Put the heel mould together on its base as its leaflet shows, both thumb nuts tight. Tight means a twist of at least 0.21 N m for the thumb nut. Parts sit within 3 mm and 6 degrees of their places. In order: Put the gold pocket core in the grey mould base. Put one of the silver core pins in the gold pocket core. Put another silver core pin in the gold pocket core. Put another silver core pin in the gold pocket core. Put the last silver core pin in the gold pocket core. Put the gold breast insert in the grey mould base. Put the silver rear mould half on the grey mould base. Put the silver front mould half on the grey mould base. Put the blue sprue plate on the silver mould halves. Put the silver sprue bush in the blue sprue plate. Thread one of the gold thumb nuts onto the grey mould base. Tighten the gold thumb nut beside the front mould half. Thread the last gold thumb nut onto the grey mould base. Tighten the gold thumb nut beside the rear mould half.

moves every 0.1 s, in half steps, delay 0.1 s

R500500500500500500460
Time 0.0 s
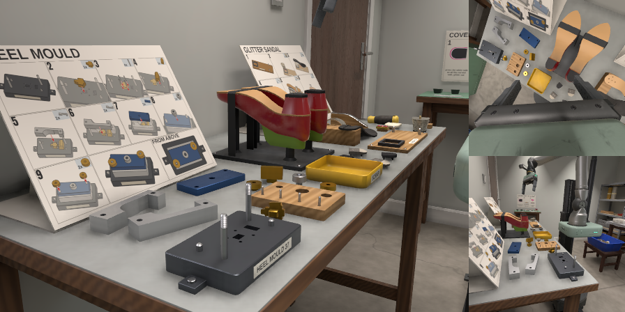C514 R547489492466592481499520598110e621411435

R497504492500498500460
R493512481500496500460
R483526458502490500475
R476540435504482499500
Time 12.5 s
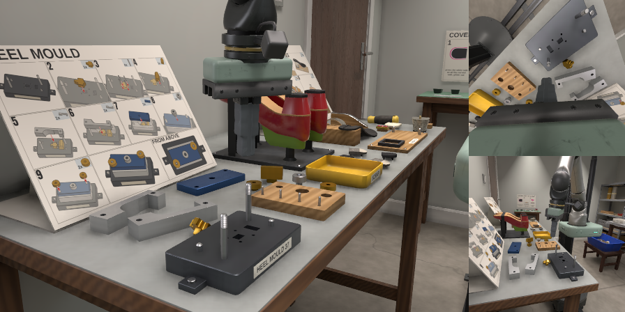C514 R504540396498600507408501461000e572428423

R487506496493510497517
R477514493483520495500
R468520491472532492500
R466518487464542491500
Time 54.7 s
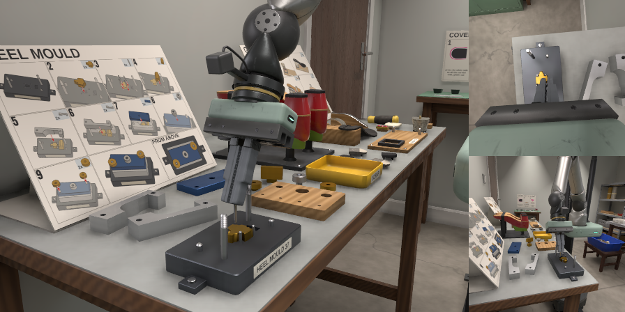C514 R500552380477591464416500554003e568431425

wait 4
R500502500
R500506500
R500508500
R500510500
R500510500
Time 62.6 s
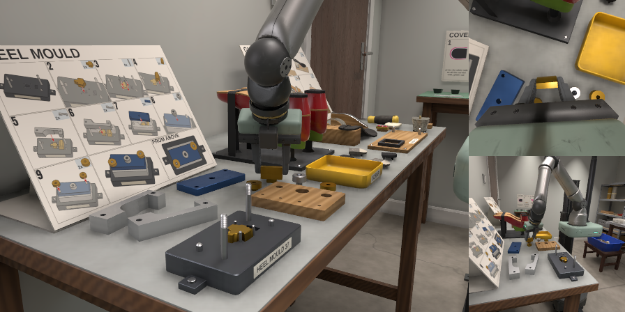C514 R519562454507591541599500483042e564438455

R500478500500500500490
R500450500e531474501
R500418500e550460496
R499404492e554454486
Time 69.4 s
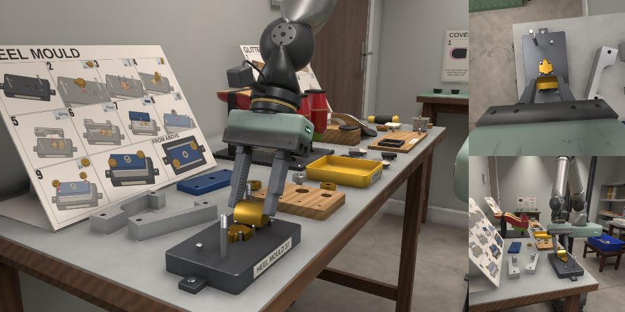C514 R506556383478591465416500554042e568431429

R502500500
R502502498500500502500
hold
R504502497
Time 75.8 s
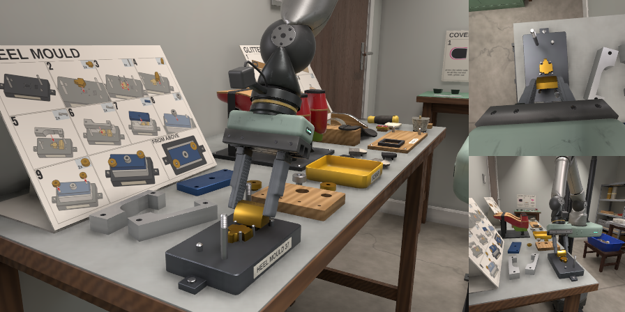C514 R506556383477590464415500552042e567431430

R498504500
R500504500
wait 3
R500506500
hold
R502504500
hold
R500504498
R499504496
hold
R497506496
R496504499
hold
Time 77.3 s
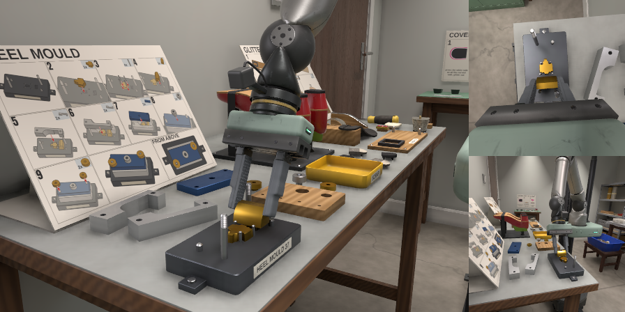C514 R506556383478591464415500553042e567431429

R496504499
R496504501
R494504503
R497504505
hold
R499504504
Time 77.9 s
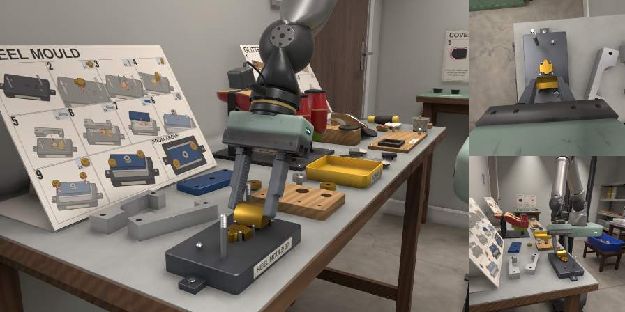C514 R506556383478590464415500552042e567431430

R499504506
R501504506
R501506504
R503506504
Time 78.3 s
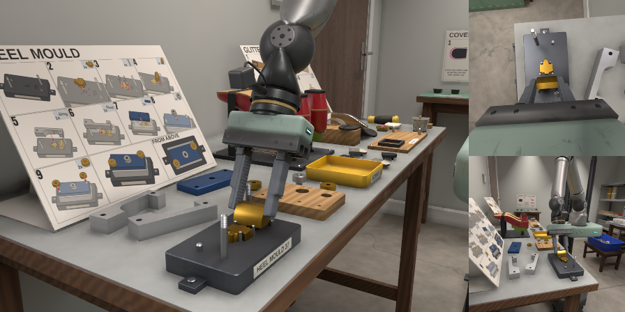C514 R506557383478590463415500552042e567431430

R503504504
R504504501
R504506499
R502506498
hold
R501504496
R501504494
R499506494
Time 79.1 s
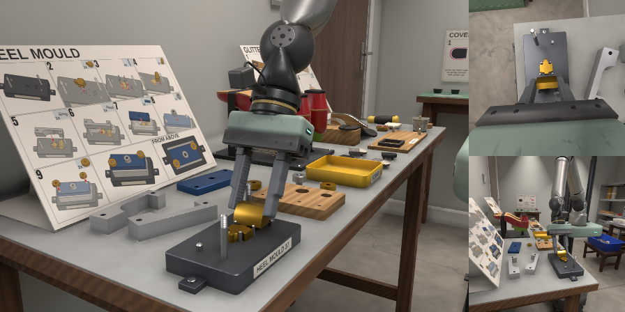C514 R506557383478590464415500553042e567431430

R497506492
R495504493
hold
R495502495
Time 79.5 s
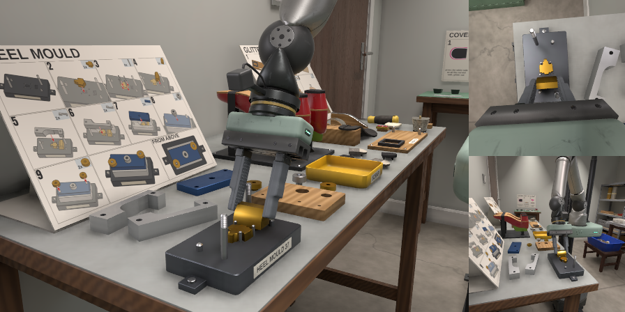C514 R506557383478591465415500553042e567431428

R498502498498502502500
R498504498
hold
R498506500500502502500
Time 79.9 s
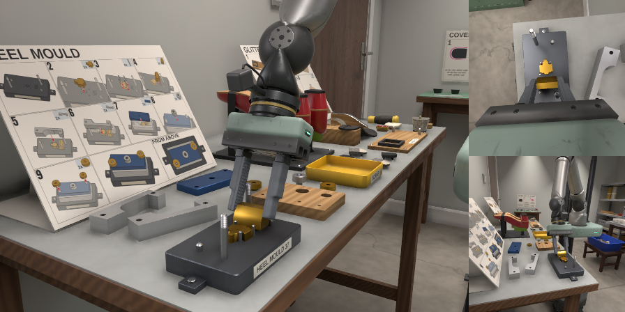C514 R506557383478591464415500553042e567431429

hold
R500508500502502500500
R500506500502500500500
R500504500502500500500
R500502500500500498500
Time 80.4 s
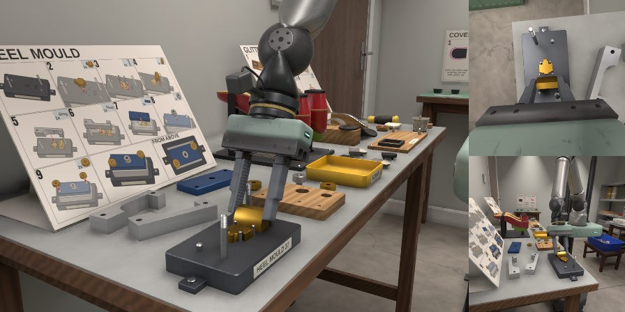C514 R506558383479591465415500553042e566432428

R500502500
R500504500500500500500
R500504500
R500506500502500500500
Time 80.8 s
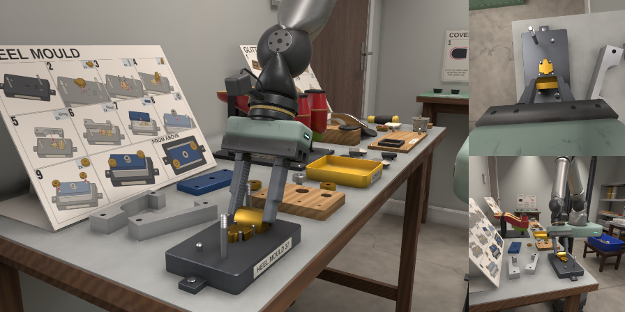C514 R506558383479591465415501553042e566432428

hold
R500508500502502500500
hold
R500506502500502502500
hold
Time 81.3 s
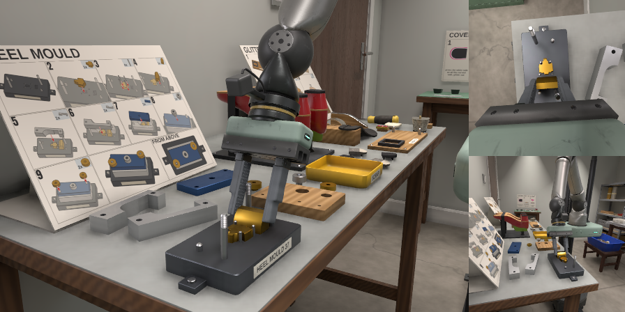C514 R506558383478591465415500553042e566432428

R500506500500500500500
R500500500
hold
hold
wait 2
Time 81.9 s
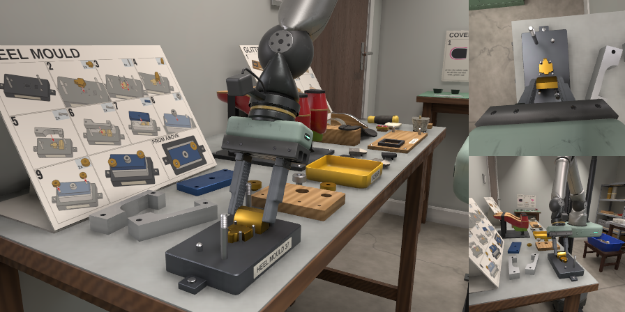C514 R506558383478591465415500553042e566432428

R500500500500500500510
hold
hold
hold
hold
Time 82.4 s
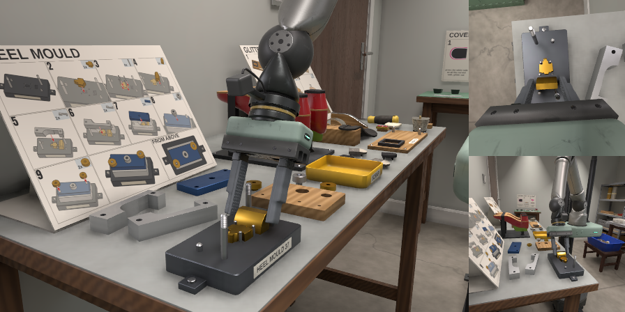C514 R506558383478591465415500553052e566432429

hold
R500484500
R498464502
R486444514504500497500
R466436531509500495500
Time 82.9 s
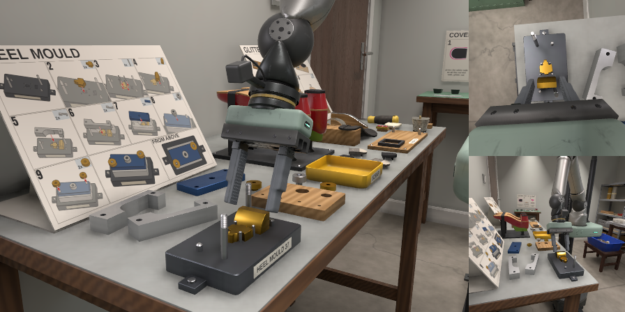C514 R505551385479592466415500553052e571428426

R442452555515498492500
R421476577521496489500
R410494587526496484500e447540486
R412502586528498484500
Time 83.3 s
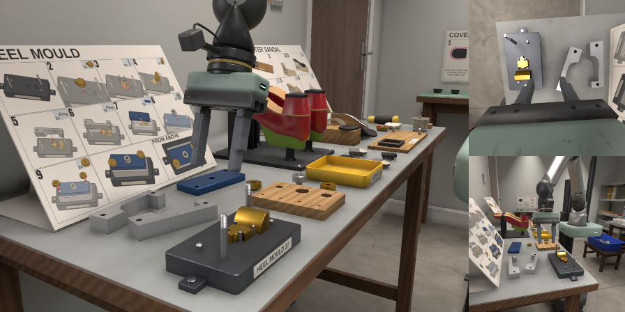C514 R489544400488597479414500551052e567432422

R410506589526498486500
R414508584524498488500
R428522570519498491500
R445536551513498494500
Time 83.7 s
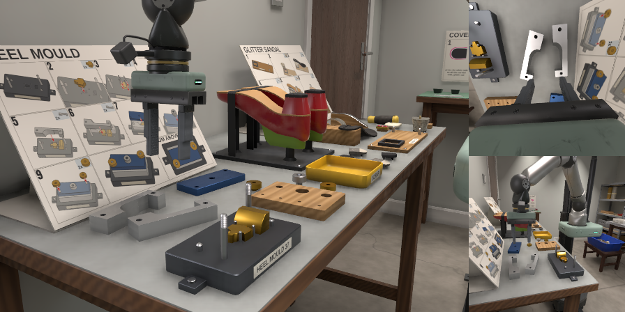C514 R471547418498600496413500550052e552446420

R468536531508498497500
R487528510
R496514503
hold
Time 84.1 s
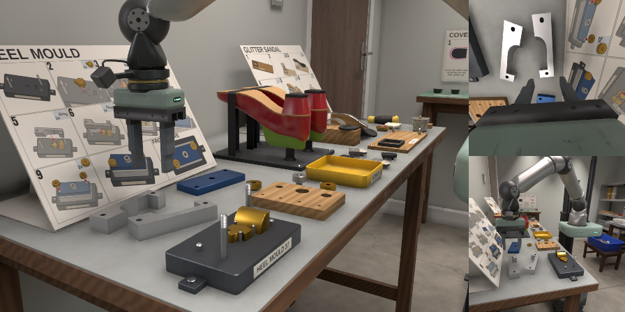C514 R466553422500600500413500549052e547453420

hold
R502500500
hold
hold
hold
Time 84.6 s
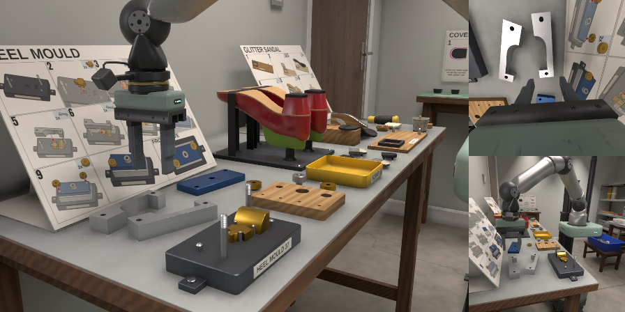C514 R466553422500600500413500549052e547453420

R500518498
R502536498502500500500
R502548498
R502548500e487522506
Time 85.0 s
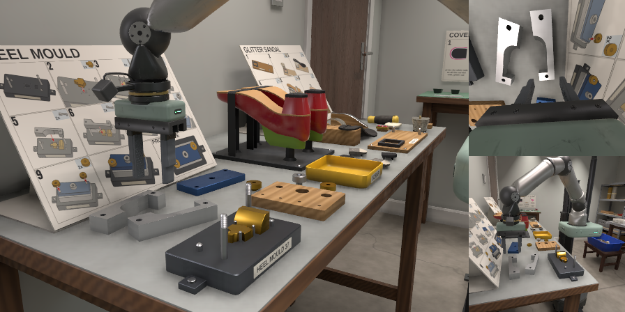C514 R467559422500600500413500549052e545456419

R500536500
R500522500
hold
R500502500
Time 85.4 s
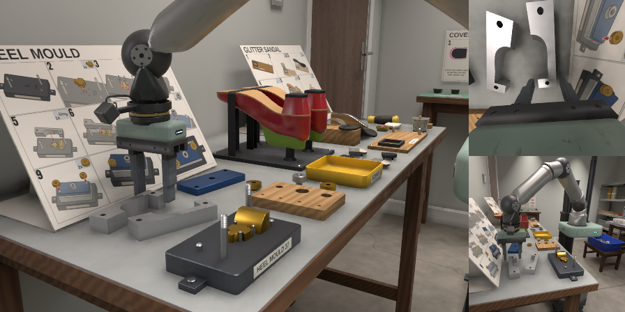C514 R467565421500600501413500549052e544459420

hold
hold
R500500500500500500460
R500500500500500500460
R500500500500500500460
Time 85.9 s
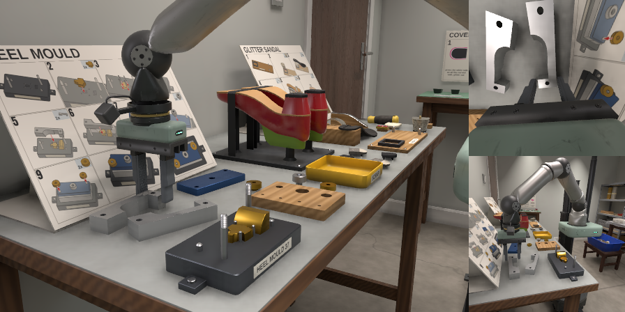C514 R467565422500600501413500549035e544458420

R500500500500500500490
R500500500500500500490
R500500500500500500490
R500498500
R502486500
R505470495
R527454478498502500500
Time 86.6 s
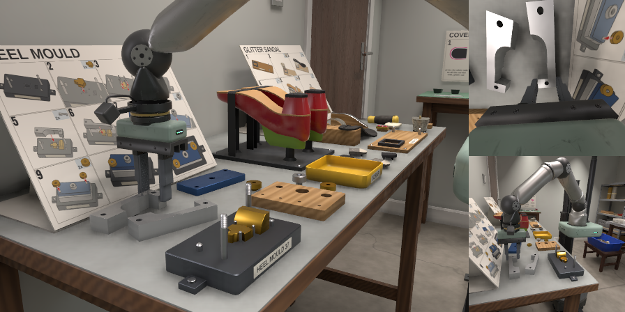C514 R467563421500600501413500549036e545456420

R550444460498504500500
R568442445
R579450437500504500500
R583456435500506498500
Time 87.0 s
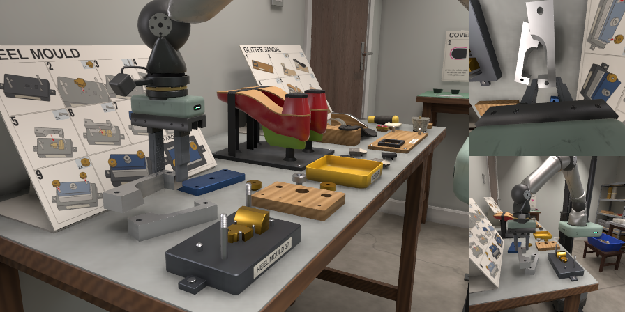C514 R479552412500600500414499551036e557442414

R585456432500506498500
R581460435e564448482
R576466440500502500500e559454489
R561480452498502500500
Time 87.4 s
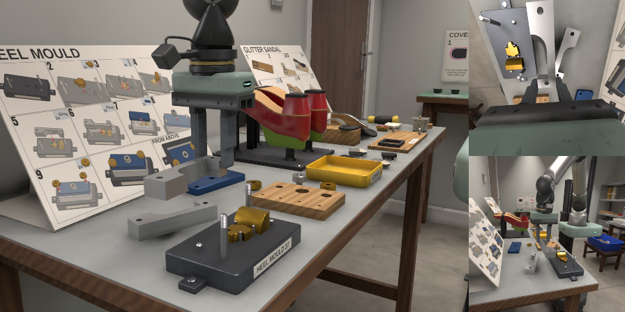C514 R497543397500600501416500554036e571430409

R545494463
R523506480
R507514495
R500510500
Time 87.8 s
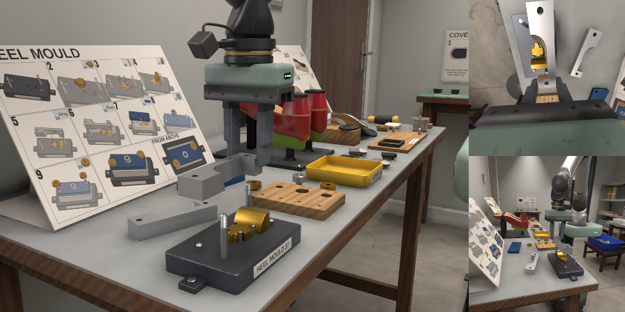C514 R506542391500600500416500554036e575428408

hold
hold
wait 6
R500500500
R500504500500498500500
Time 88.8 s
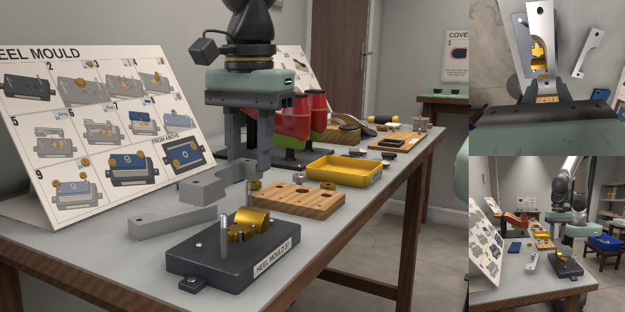C514 R505543391500600500416500554036e574428408

R500506500
R500506500
R500506500498498502500
R500506500
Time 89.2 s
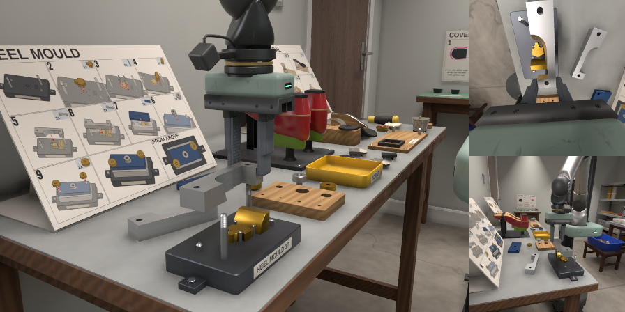C514 R505545391500600500415500553036e574429407

R500506500498500500500
R500508502
R500510502496502499500
R500510502
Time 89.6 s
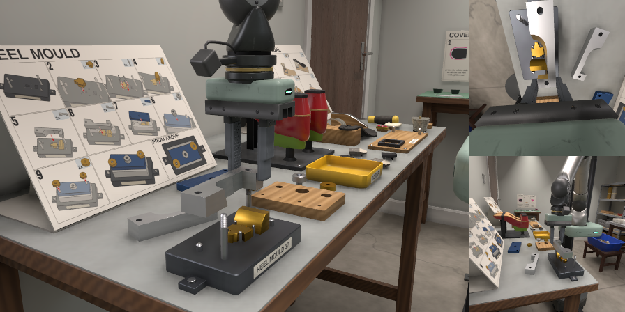C514 R506547391500600499415501553036e572430408

R498508502496502501500
R498508500
R498506500
R498506502
